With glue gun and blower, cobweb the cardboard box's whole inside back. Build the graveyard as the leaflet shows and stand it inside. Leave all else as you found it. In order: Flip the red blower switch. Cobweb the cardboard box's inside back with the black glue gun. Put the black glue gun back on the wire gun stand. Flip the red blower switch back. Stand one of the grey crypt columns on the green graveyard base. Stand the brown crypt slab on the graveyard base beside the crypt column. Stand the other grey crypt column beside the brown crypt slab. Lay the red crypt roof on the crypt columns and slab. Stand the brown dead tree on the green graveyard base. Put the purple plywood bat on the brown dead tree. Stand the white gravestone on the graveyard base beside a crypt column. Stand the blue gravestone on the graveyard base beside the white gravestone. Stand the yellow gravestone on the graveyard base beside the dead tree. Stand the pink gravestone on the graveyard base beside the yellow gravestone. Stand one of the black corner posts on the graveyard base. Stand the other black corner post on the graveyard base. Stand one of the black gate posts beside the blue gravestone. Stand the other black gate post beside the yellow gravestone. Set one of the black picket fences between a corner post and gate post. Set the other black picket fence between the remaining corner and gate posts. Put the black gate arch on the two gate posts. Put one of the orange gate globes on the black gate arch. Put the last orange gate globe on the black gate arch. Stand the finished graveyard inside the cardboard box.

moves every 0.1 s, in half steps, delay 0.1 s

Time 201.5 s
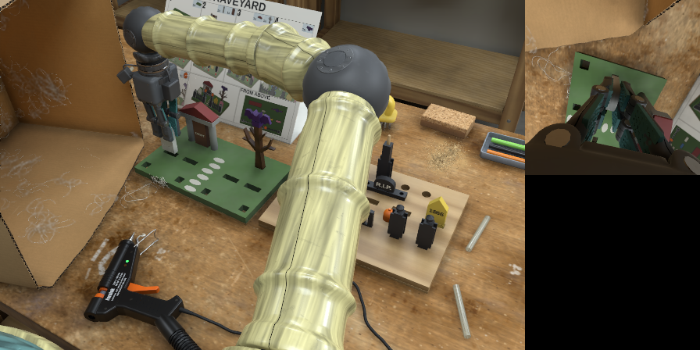C541 R442668486500600500555500584011e527594403

R500510500
R499512499
R499512499
R500512500
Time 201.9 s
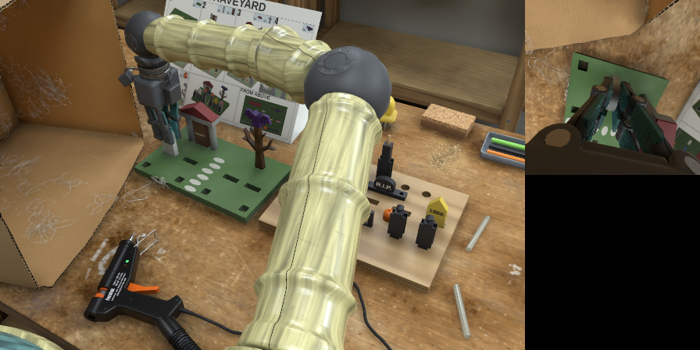C541 R442671486500600500555500583011e527595403

R500512500
R500512500
R500508500
R500504500
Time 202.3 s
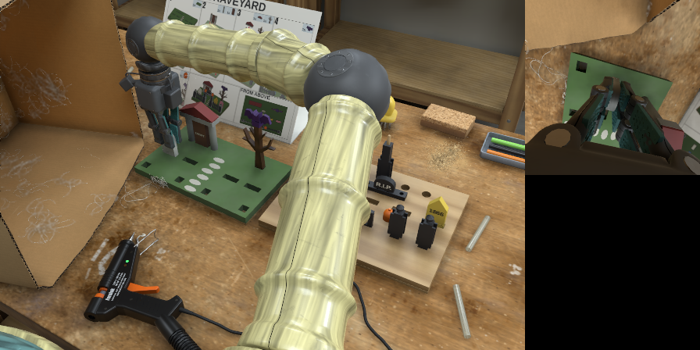C541 R442673486500600500555500583011e527596403

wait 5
R500500500
hold
hold
R501500499500500500515
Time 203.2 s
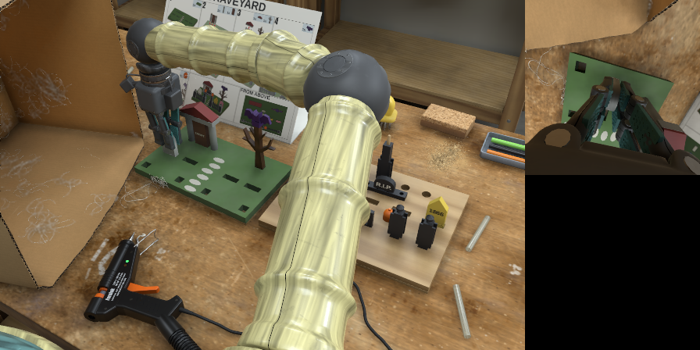C541 R442674486500600500555500583011e527596403

hold
R500500500
hold
hold
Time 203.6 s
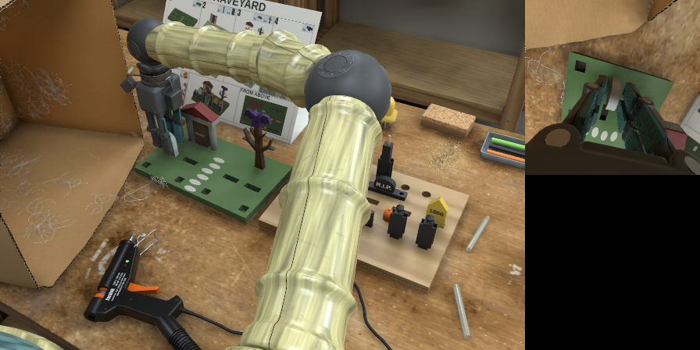C541 R442674486500600500555500583026e527596403

hold
R500494500
R500484500e500496500
R499468499e503490497
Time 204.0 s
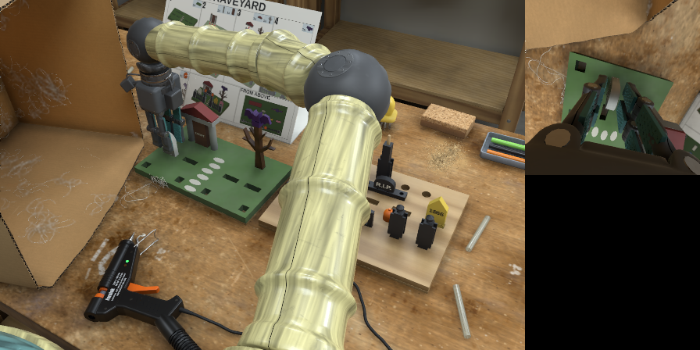C541 R442673486500600500555500583026e527596403

R499448499e498478496
R500430500e498470493
R500416500e498464490
R499412499e496462490
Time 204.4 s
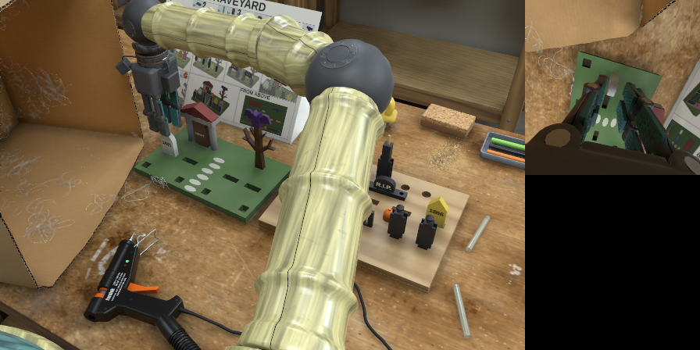C541 R442659486500600500555500583026e527590402

R499412499e493462490
R508420497
R522432494
R545450485500498500500
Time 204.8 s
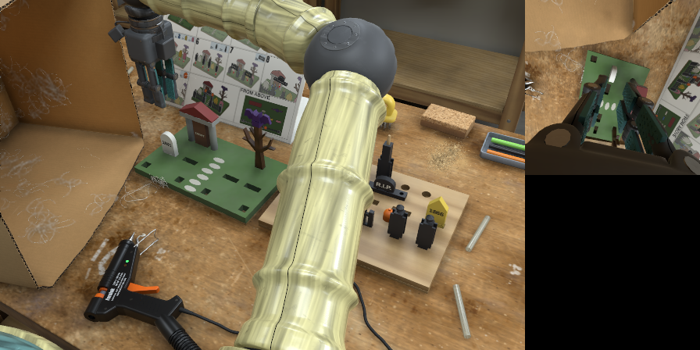C541 R443643486500600500555500583026e527583400

R567474476e562484473
R587492473500498500500e580496469
R600502468500496500500e591502463
R604504467500496500503e592504458
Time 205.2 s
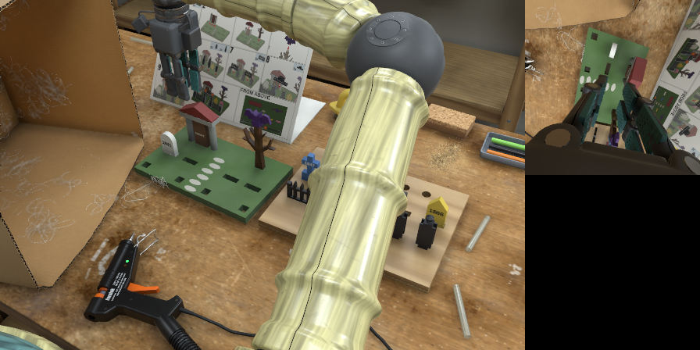C541 R459638481500600501554499584026e539579394

R604506464e590506456
R604506464499498499500e584506453
R604508467499496499500e581508450
R603506468e577510449
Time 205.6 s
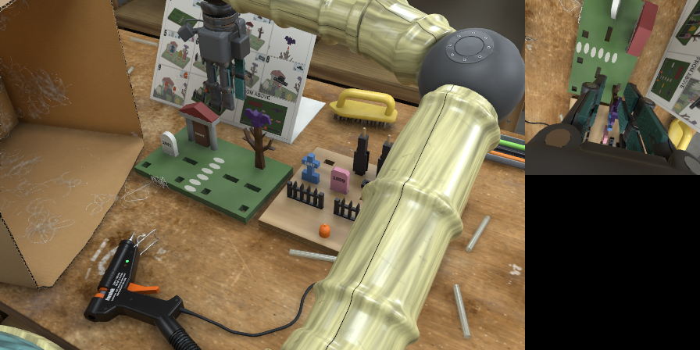C541 R482640474500600501552499586029e559580384

R601506467e572510447
R593506467499498501500e565510449
R584504473e557508452
R573504476499498499500e547510459
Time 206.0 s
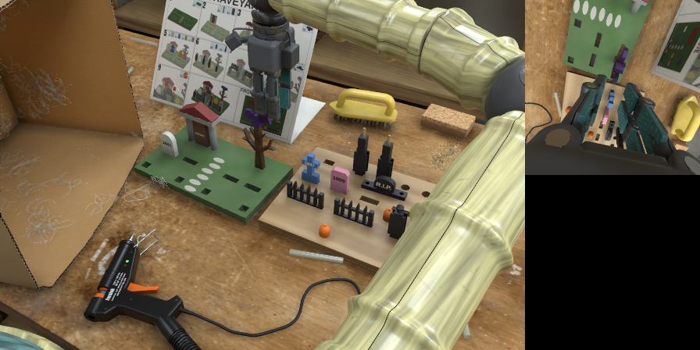C541 R503641467499600501550500586029e576582372

R562504479e539512465
R551508482e530508471
R539510488e524510478
R525520491
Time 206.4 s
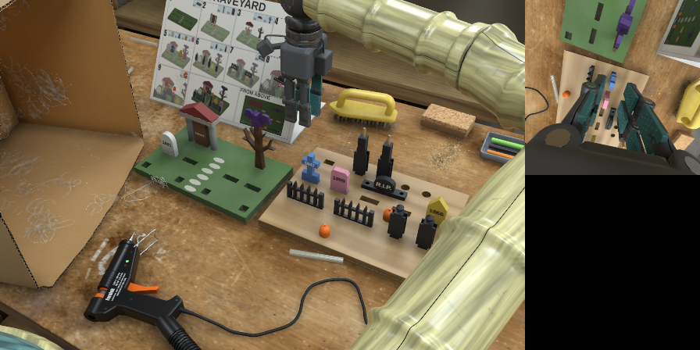C541 R517643462500600500550500587029e586585363

R514534494
R507544498
R501552499
R500552500e506524506
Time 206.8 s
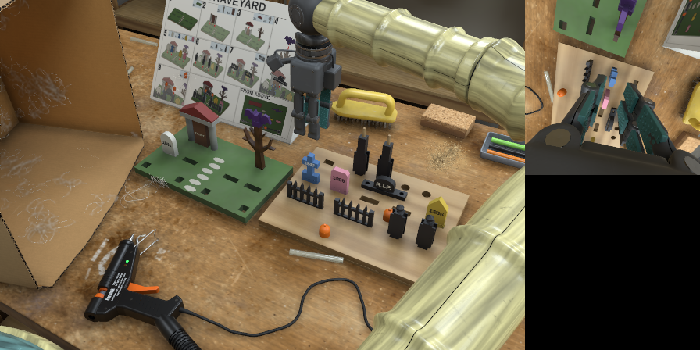C541 R519652462500600500550500587029e588588363

R500546500e504526507
R497538500
R497526500
R499512499
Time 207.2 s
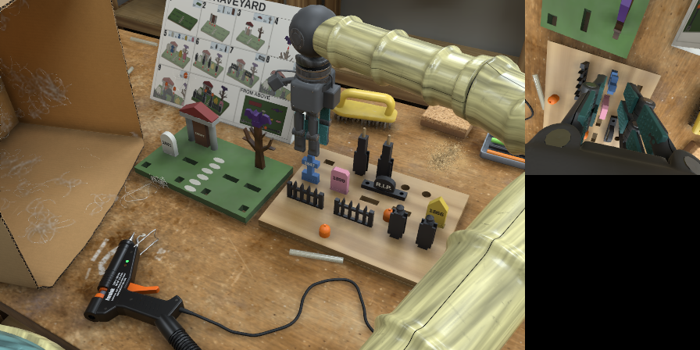C541 R519660462500600500550500587029e588592363

R499504499
hold
hold
hold
R500506500
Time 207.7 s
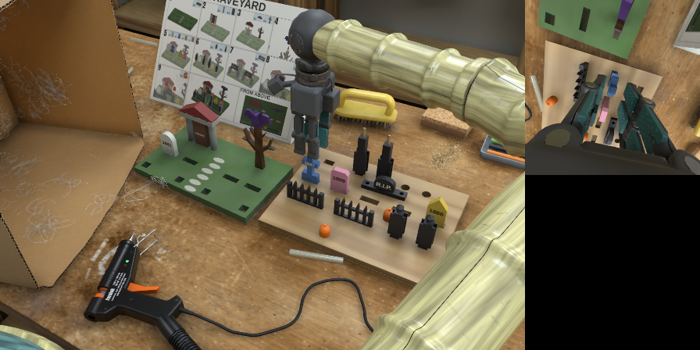C541 R519661462500600500550500587029e588592364

R500514500
R500526500
R500534500
R500540500
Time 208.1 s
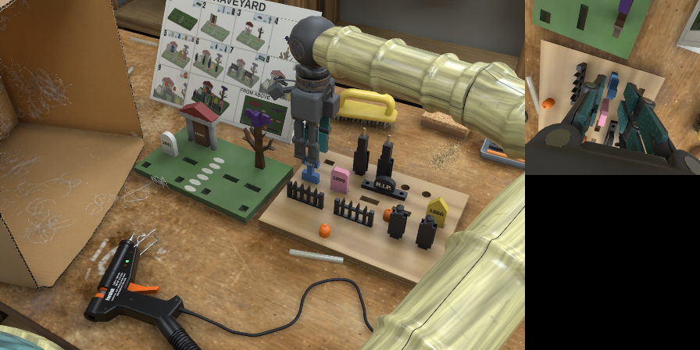C541 R520665462500600500550500587029e588593364

R500538500e504518501
R499530499e504518501
R499520499e503510500
R499508501e500502500
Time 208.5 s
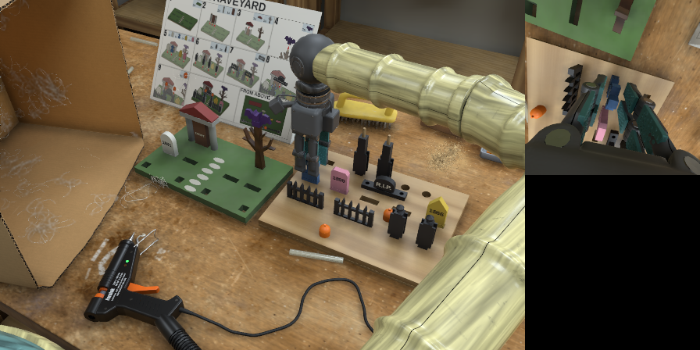C541 R520673462500600500550500587029e589597365

Re500502500
hold
R499498499500500500477
hold
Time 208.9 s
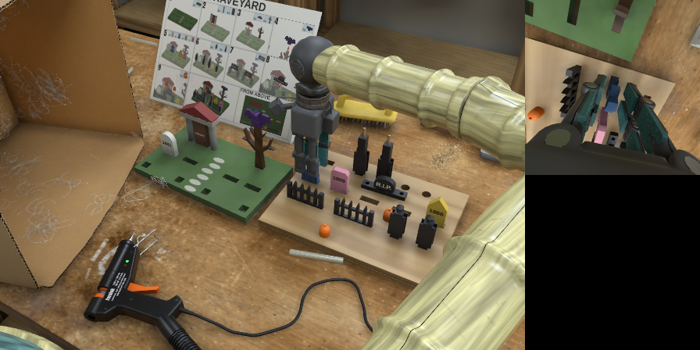C541 R520674462500600500550500587024e589597365

hold
R500500500
hold
hold
hold
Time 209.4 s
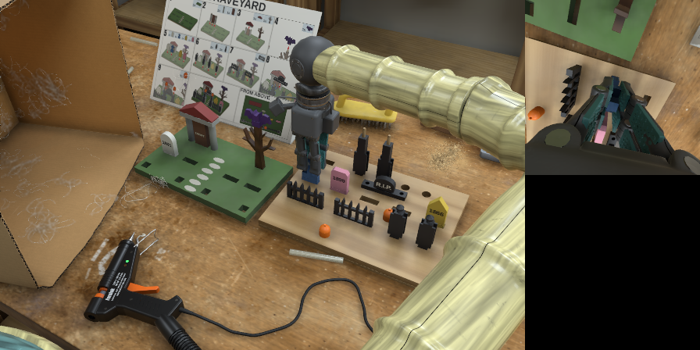C541 R520674462500600500550500587011e589597365

R499490499
R499476499
R499454499
R499436501e498476493
R499424501e498476493
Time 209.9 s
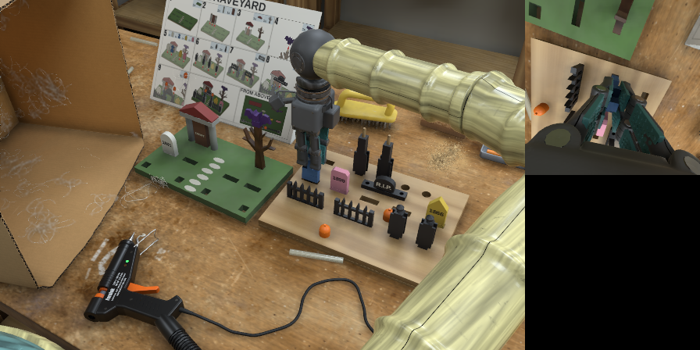C541 R520667462500600500550500587011e589594364

R499416499e496470493
R499410499e494466492
R497408500e491466495
R497410500e490466496
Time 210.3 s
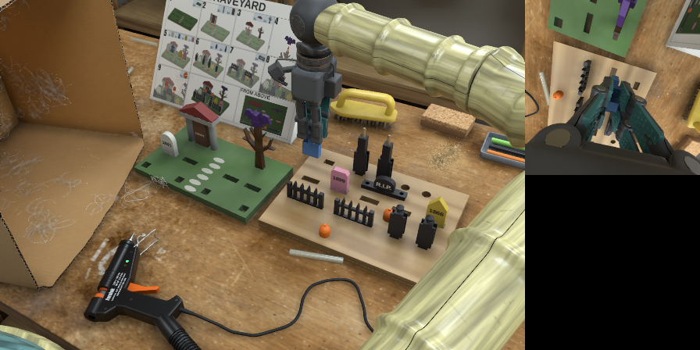C541 R520648462500600500550500587011e588587362

R496414502e487466499
R482426505500502500500e482468505
R466442509e473474516
R441466515
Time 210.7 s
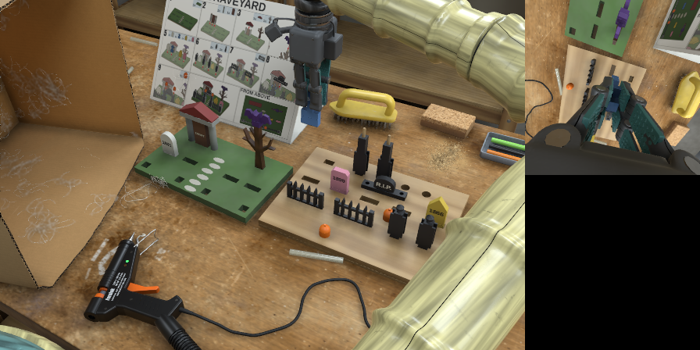C541 R517631462500600501550500586011e584580363

R418484522500502500500
R404500525e442486549
R397508526500502500500e438494554
R396510528500502500500e433496555
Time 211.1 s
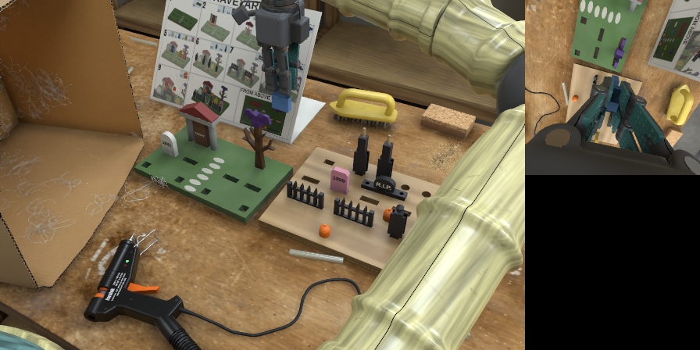C541 R500629467500600500551500586011e571577373

R395510529500504500500e430496552
R393510528e428496550
R394510526501502501500e425496547
R397510526501502501500e425500544
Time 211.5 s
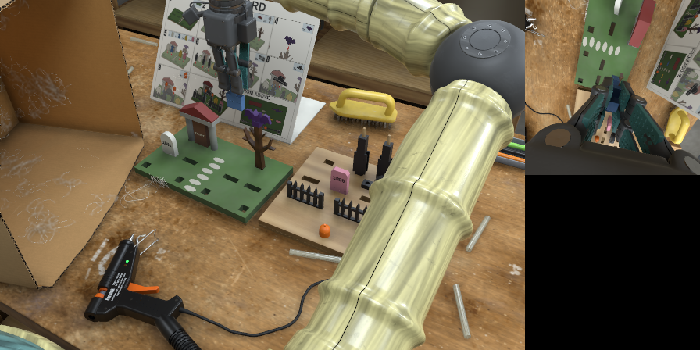C541 R477631473500600500553500585011e555576385

R402514525e426504543
R417522520501502501500e439508535
R438530516e455512526
R465540511e475518518
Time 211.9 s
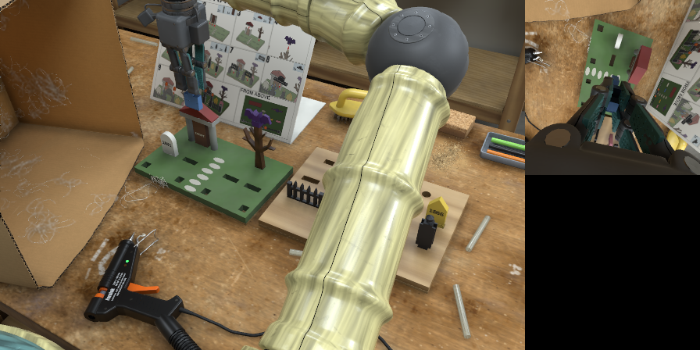C541 R459634477500600500554500584011e543576391

R485550505500502500500e490522513
R494556500e502524510
R499556499e506524508
R500556500e507528507
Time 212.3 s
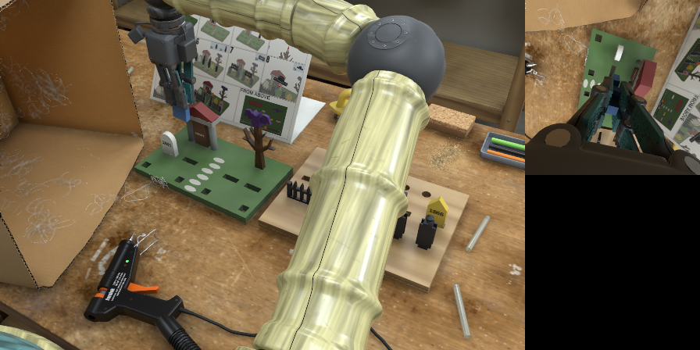C541 R454644479500600500555500583010e540581394

R500556500
R500558500
R499556499
R499550499e503524506
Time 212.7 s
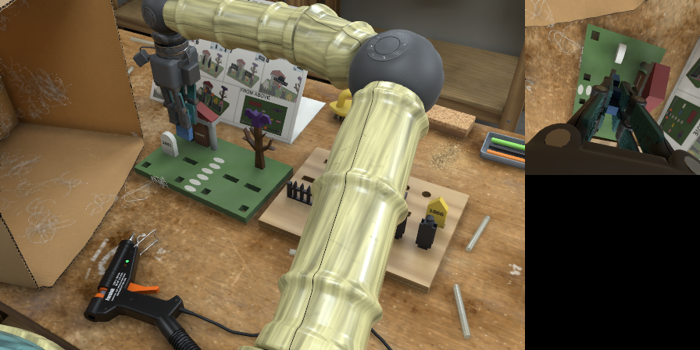C541 R454657479500600500555500583010e541586396

R500542500e503522506
R500532500e504520504
R500518500
R499508499
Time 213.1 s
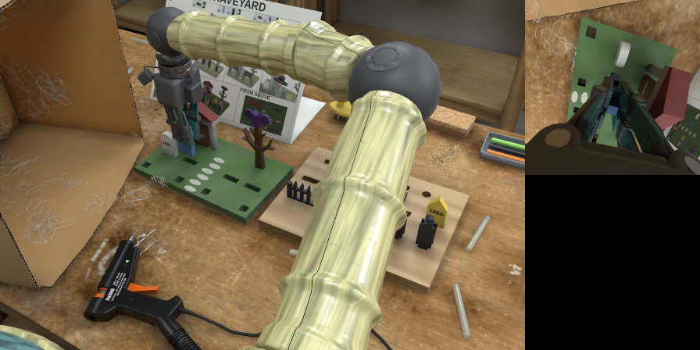C541 R454667479500600500555500583010e541591397

hold
hold
hold
R500502500
R500506500501498499500
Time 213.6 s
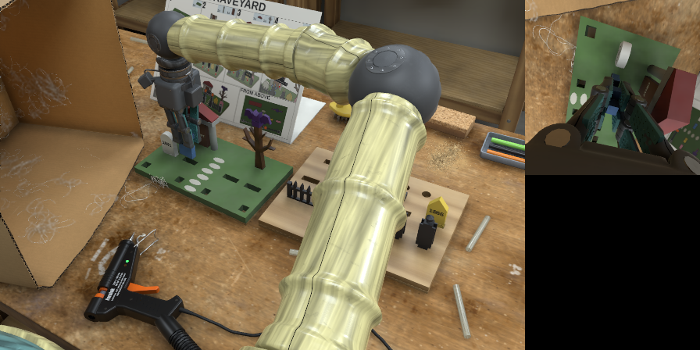C541 R454667479500600500555500583010e541591397

R500510500
R499512499
R499512499
R499512499
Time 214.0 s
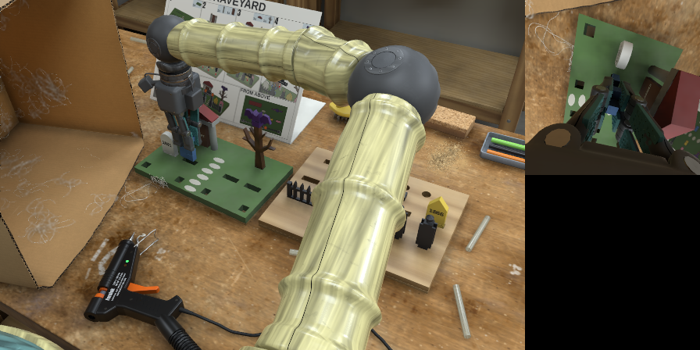C541 R454670479500600501554499584010e541592398

R500510500
R500510500
R500512500
R500500500
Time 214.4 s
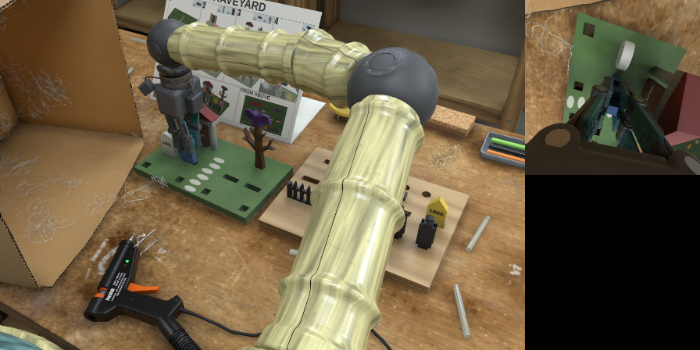C541 R454671479500600500554500584011e541593398

hold
hold
hold
hold
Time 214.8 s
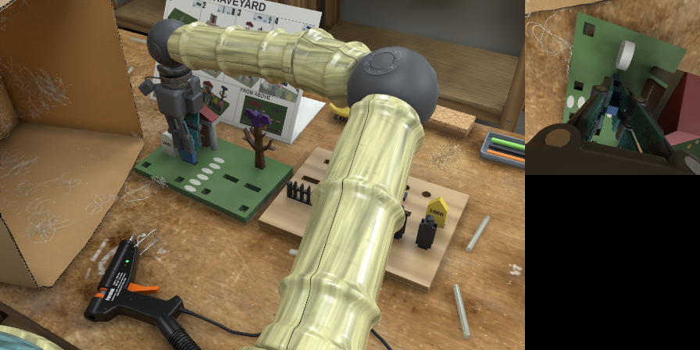C541 R454671479500600500554500584010e541592398

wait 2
R500502500
R500504500501500501500
R500510500
R500514500
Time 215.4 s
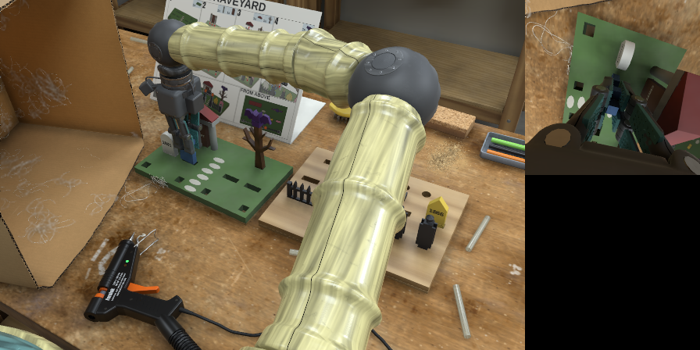C541 R454671479499600501555500584010e541592398

R499518501
R499500501
hold
hold
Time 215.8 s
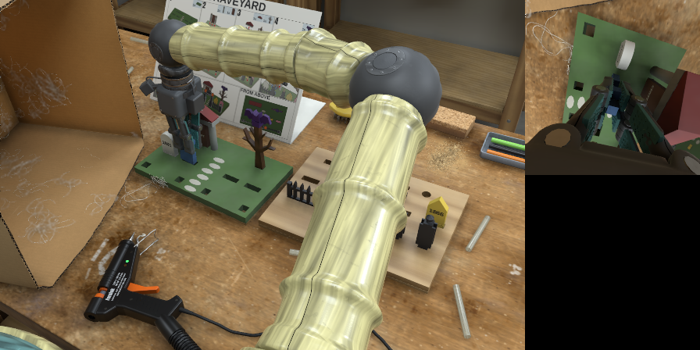C541 R454671479499600500554500584010e541592398

hold
hold
hold
R500502500
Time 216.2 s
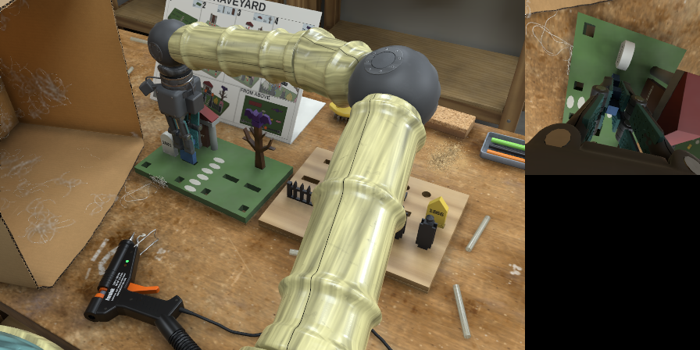C541 R454671479500600501554500584010e541592398

R501504499500500500500
hold
R501506501499500499500
hold
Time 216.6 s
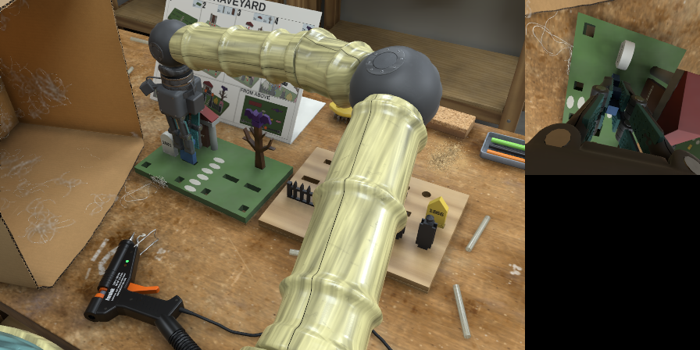C541 R454671479499600501554500584010e541592398

R500506503
hold
R499506501
hold
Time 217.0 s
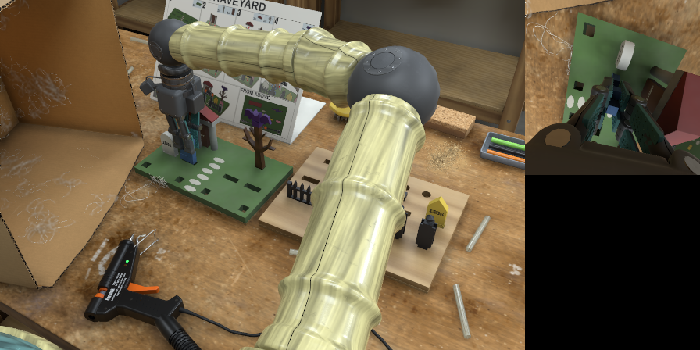C541 R454671479499600500554500584010e541592398

R497506500
hold
R499506499
hold
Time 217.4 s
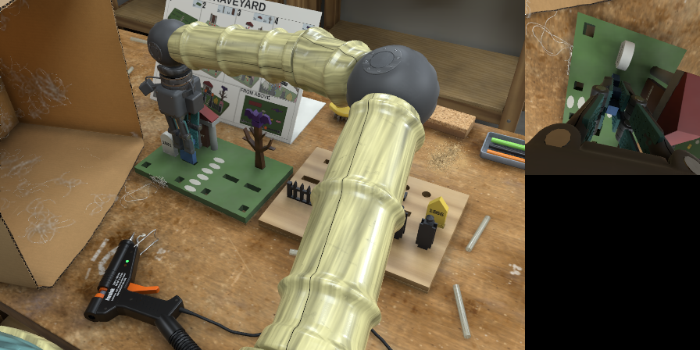C541 R454671479500600501555500584010e541592398

hold
R501506499
hold
hold
R500506500
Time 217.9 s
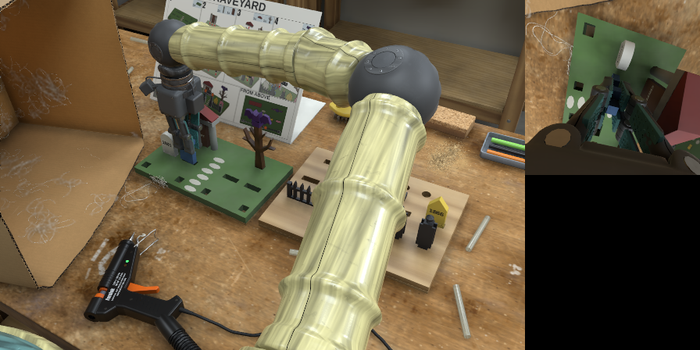C541 R454671479499600501555500584010e541592398

hold
R499506501
hold
hold
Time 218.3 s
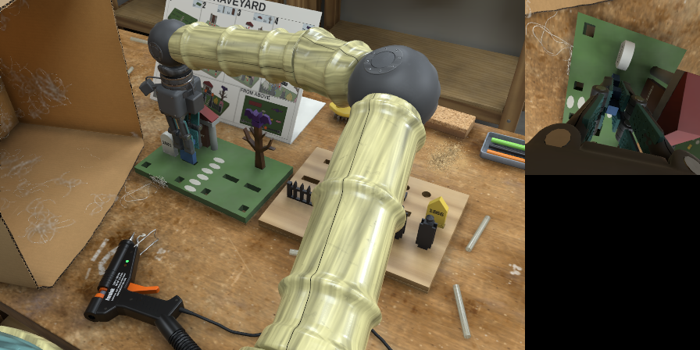C541 R454671479500600500554500584010e541592398

R500508500
R500510500
R500514500499502499500
R500518500
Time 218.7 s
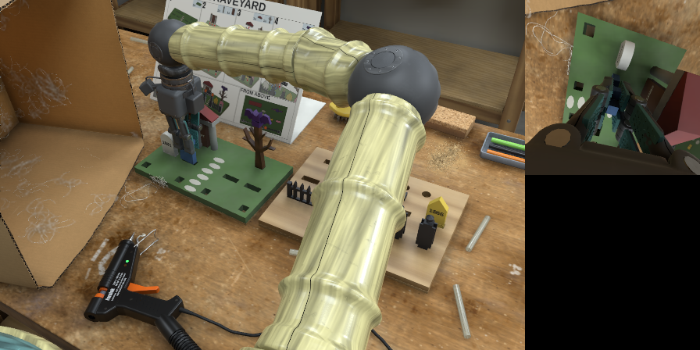C541 R454671479499600501555500584010e541592398

R500522500
R499502501
hold
hold
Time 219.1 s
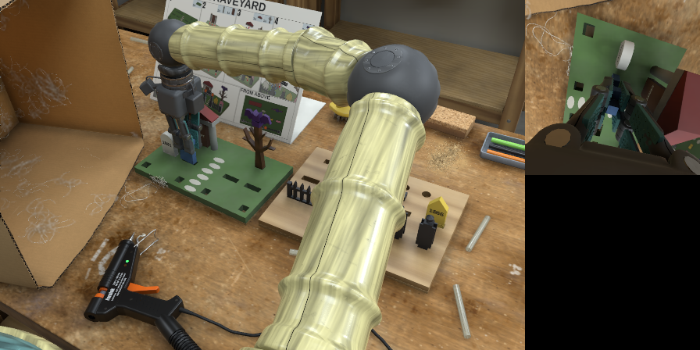C541 R454671479500600500555500583010e541591398

R500502500
hold
hold
R501502499
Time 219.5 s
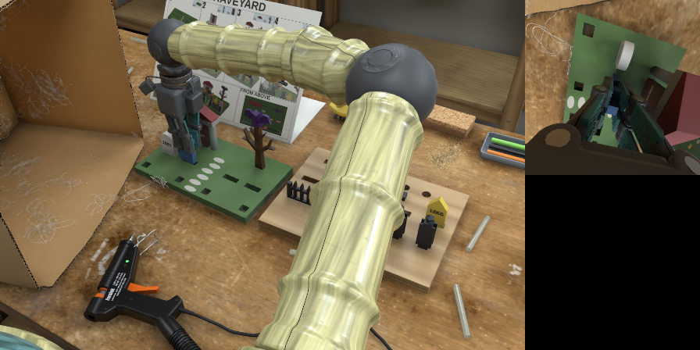C541 R454671479500600500555500583010e540591398

R503504497500498500500
R504504498
hold
R503504503
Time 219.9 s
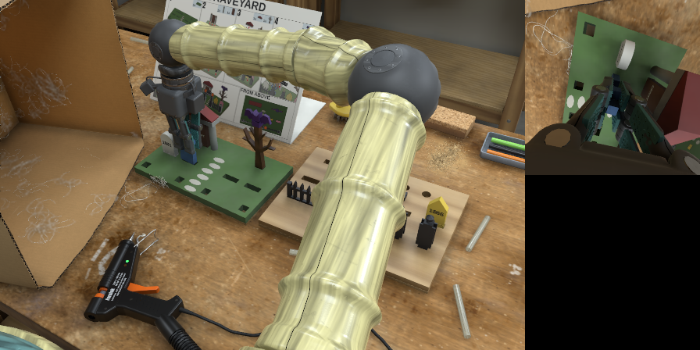C541 R454671479499600500554500584010e541591397

R500506503
R499506504
R497506503
R497506503
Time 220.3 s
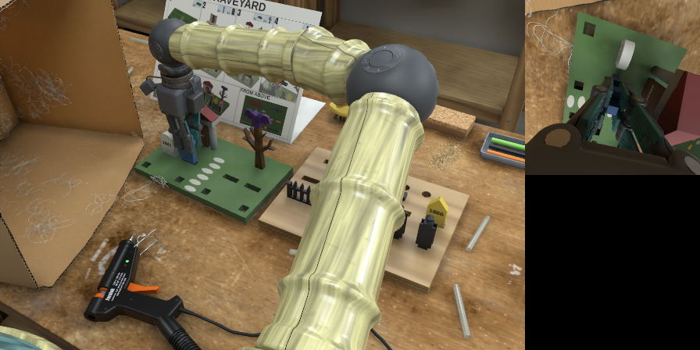C541 R454671479500600499554501584010e540591398

R496506502
R496506499
R497506497
R498506496
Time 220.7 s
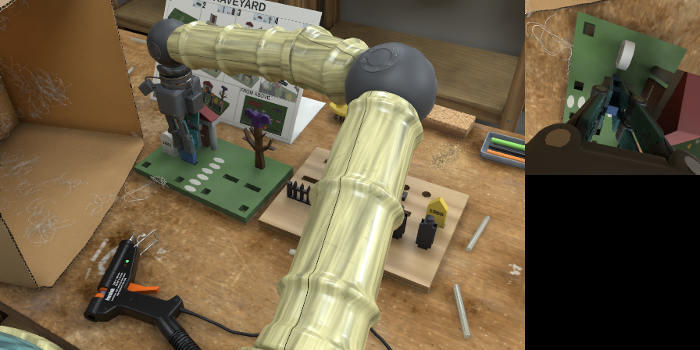C541 R454671479500600500555500584010e540591398

R500504497
R503504497
hold
R503506500
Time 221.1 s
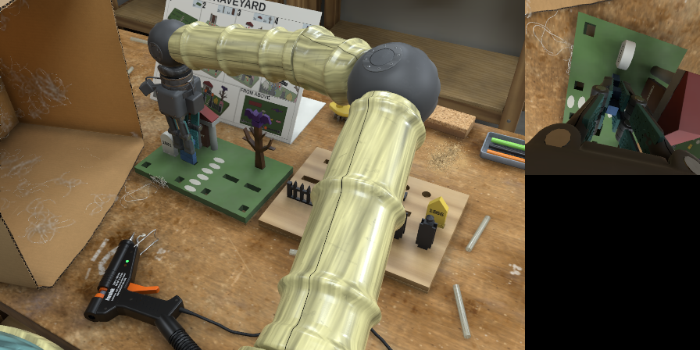C541 R454671479499600501554500584010e541591397

R501506501
R499506501
hold
hold
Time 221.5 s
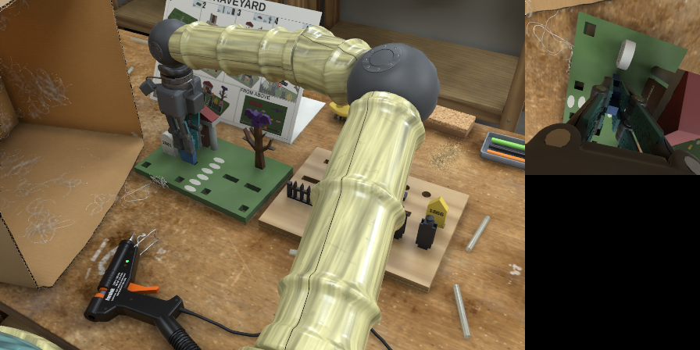C541 R454671479500600500554500584010e540591398

hold
R499510501
R499514501
R499518501
R500522503
R500502503
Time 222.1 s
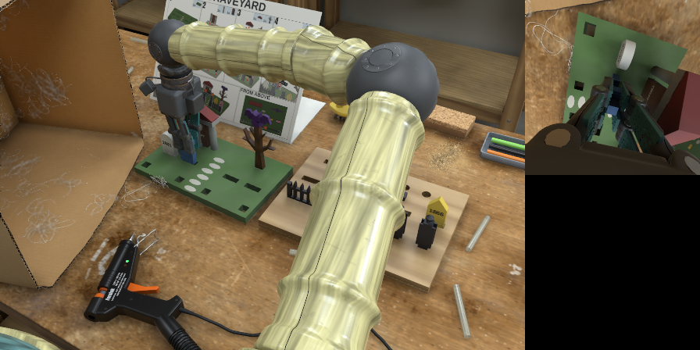C541 R454671479499600500554500584010e540591398

hold
R499502501
hold
hold
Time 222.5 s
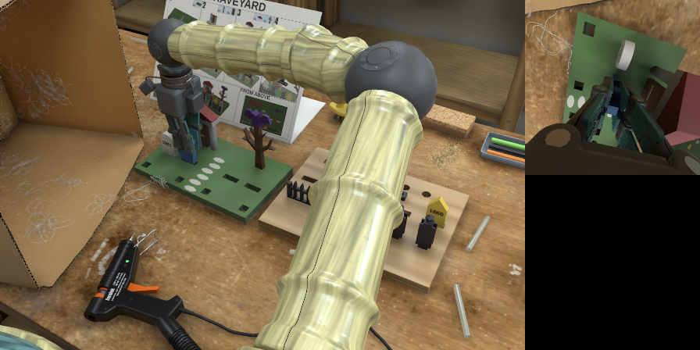C541 R454671479500600500554500584010e540590398

hold
hold
R501504499
R501504499501500501500
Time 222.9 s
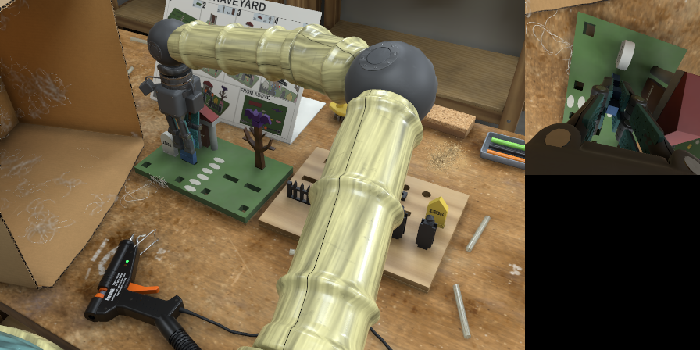C541 R454671479500600500554500584010e540590398

R501504501
R502504504
R499504507
R496506507
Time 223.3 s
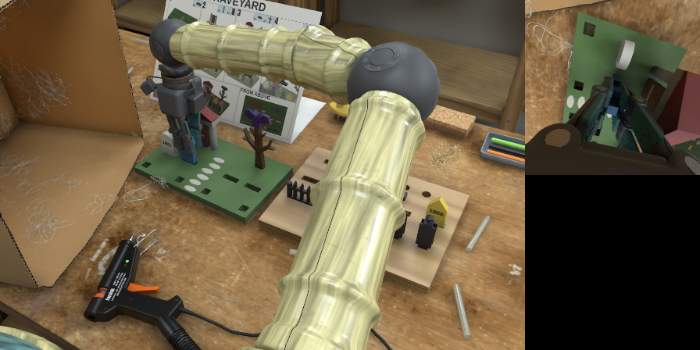C541 R454671479499600500554501584010e540591398

R494506506
R494506503
R493504502
R494504497
